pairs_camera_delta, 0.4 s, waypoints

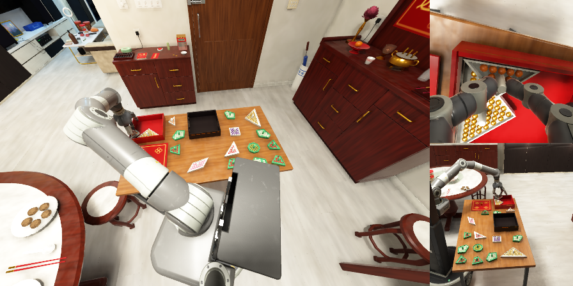R -560 -88 980, -4 53 85, -34 -81 48, 7, tips 0 -16 176, 30 94 176, 0 14 178, -30 94 177. Base. Head -76 53. Camera 812, 0 -60 -80

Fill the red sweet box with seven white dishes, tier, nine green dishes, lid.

position x=+0 y=+12 z=+15 rotation rx=+0.0 ry=+0.0 rz=+0.0 grip=-7 thumb thumb_x=+0 thumb_y=+12 thumb_z=-5 index index_x=+0 index_y=+0 index_z=+0 middle middle_x=+0 middle_y=-18 middle_z=-8 ring ring_x=+0 ring_y=+1 ring_z=+0 | base forward=+0 left=+0 turn_left=+0.0
